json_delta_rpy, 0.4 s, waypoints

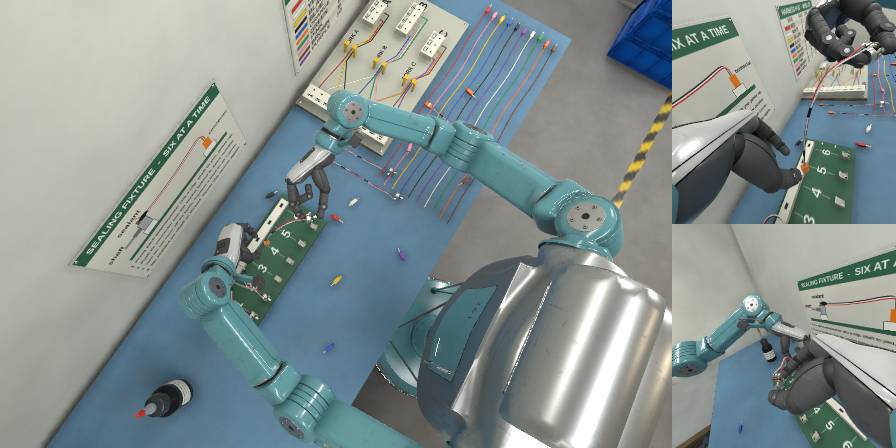R 509 -55 293, -55 67 -49, 78 63 -2, 9, tips 15 31 124, 15 64 125, 7 45 63. L 602 49 199, -25 -24 -94, -70 71 1, 14, tips 15 -26 124, 15 -67 126, 7 -44 74. Base. Camera 369 89 1139, 10 -17 -98, -87 -49 0

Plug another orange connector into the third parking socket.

{"right": {"position": {"x": 0.0, "y": -0.1, "z": 0.0}, "grip": 0.00, "thumb": {"thumb_x": 0.5, "thumb_y": 4.6, "thumb_z": -1.1}, "index": {"index_x": 1.2, "index_y": -5.6, "index_z": -2.0}, "middle": {"middle_x": -0.1, "middle_y": 0.1, "middle_z": -0.4}}, "left": {"position": {"x": -16.9, "y": -8.5, "z": -41.1}, "rotation": {"roll": -1.7, "pitch": -0.2, "yaw": 1.6}, "grip": 0.15, "thumb": {"thumb_x": -0.6, "thumb_y": -0.1, "thumb_z": 0.2}, "index": {"index_x": -0.1, "index_y": 0.3, "index_z": 0.0}, "middle": {"middle_x": 0.0, "middle_y": -0.1, "middle_z": -0.2}}}
